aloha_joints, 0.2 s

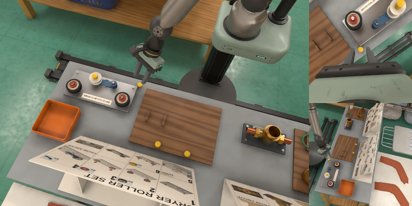R joints 27 27 -19 121 57 15 116, 431 -339 62, 36 -21 -91, -51 -86 0, 35. Torso joints 530. Camera 887 -168 843, -42 -10 -90, -30 95 3
[0.476, 0.469, -0.324, 2.117, 0.993, 0.269, 2.016, 0.32, 0.530]

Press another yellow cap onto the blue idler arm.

[0.482, 0.472, -0.315, 2.119, 1.000, 0.265, 2.007, 0.32, 0.530]
